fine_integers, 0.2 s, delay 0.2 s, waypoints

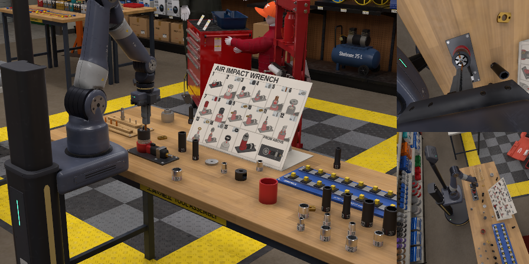R 357 35 136, -1 0 -100, 100 0 -1, 2. Base. Camera -1069 -1582 833, 69 65 -33, 69 -73 0
35744,3460,13561,-22205,-22176,85,216,0,0,0

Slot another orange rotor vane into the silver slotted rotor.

35726,3478,12544,-22414,-22039,59,33,-1,-30,3
